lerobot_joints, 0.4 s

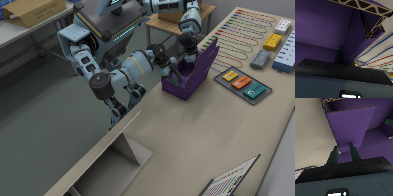R joints 118 29 -80 109 59 -82 77, 578 -60 99, 53 17 -83, -9 99 14, 34. L joints 133 36 -109 107 65 -66 78, 596 157 28, 48 0 -88, 1 100 0, 9. Torso joints 315. Base. Camera 1027 -837 913, -46 53 -72, 80 60 -7
{"right_j1.pos": 118.3, "right_j2.pos": 29.3, "right_j3.pos": -80.2, "right_j4.pos": 109.4, "right_j5.pos": 58.6, "right_j6.pos": -82.0, "right_j7.pos": 76.7, "right_grip.pos": 31, "left_j1.pos": 133.3, "left_j2.pos": 35.8, "left_j3.pos": -109.5, "left_j4.pos": 106.8, "left_j5.pos": 65.4, "left_j6.pos": -66.5, "left_j7.pos": 77.9, "left_grip.pos": 8, "t1.pos": 314.8, "forward.pos": 0.0, "left.pos": 0.0, "turn_left.pos": 0.0}

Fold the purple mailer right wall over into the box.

{"right_j1.pos": 114.0, "right_j2.pos": 32.3, "right_j3.pos": -76.7, "right_j4.pos": 109.3, "right_j5.pos": 65.0, "right_j6.pos": -75.8, "right_j7.pos": 73.0, "right_grip.pos": 46, "left_j1.pos": 133.1, "left_j2.pos": 35.7, "left_j3.pos": -109.6, "left_j4.pos": 106.7, "left_j5.pos": 65.1, "left_j6.pos": -66.4, "left_j7.pos": 78.1, "left_grip.pos": 6, "t1.pos": 315.0, "forward.pos": 0.2, "left.pos": 0.0, "turn_left.pos": 0.0}
